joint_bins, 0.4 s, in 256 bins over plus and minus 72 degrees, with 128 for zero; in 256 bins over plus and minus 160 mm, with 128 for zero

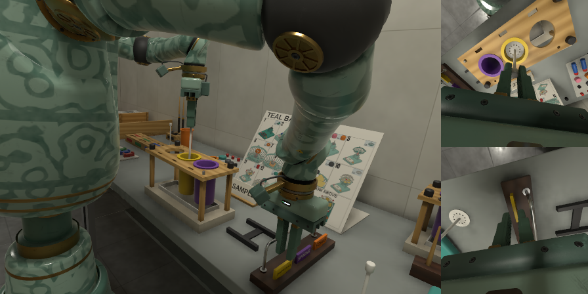R joints 67 81 -100 111 88 -67 53, 321 -427 73, 1 0 -100, -2 100 0, 13. L joints 86 4 -87 100 121 -115 90, 352 -58 254, -1 0 -100, 70 72 -1, 12. Torso joints 407. Base. Camera -97 -669 395, 66 71 -26, 74 -66 7

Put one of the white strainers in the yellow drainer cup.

128 128 128 128 128 128 128 31 112 128 125 124 109 132 121 18 128 128 128 128
